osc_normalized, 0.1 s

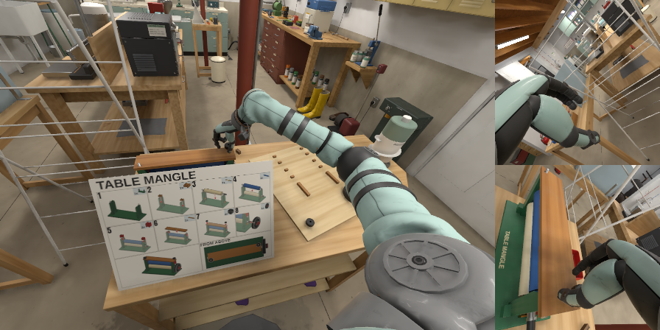R 598 -264 186, 1 0 -100, 83 55 0, 16, tips 14 19 104, 13 59 105, 5 36 62. L 496 398 361, 39 0 -92, -92 0 -39, 46, tips 12 -10 105, 17 -69 106, 3 -69 105. Base. Head -31 37. Camera 140 -44 600, 59 -42 -69, -52 -85 7

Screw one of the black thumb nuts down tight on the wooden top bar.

[-0.011, -0.040, 0.001, 0.000, 0.000, 0.000, 0.66, -0.011, -0.012, 0.002, 0.000, 0.000, 0.000, 0.000, 0.000, 0.000, 0.000, 0.000, 0.000, 0.000, 0.000, 0.000, -0.14, 0.000, 0.000, 0.000, 0.000, 0.000, 0.000, 0.000, 0.000, 0.000, 0.000, 0.000, 0.000, 0.000, 0.000]
